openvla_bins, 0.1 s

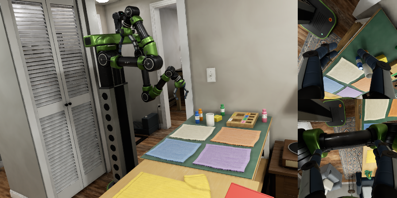R -137 -331 1534, 12 97 22, 83 3 -56, 126, tips 0 -75 146, 12 74 147, -12 74 147. L 266 -12 1901, 11 97 21, 99 -12 0, 50, tips 0 34 145, 12 -33 147, -12 -33 147. Base. Camera 1437, -12 -97 -22

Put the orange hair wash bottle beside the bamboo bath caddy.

130 128 127 128 128 128 255 128 128 128 128 128 128 128 128 128 129 129 128 128 128 128 100 128 128 128 128 128 128 128 128 128 148 128 129
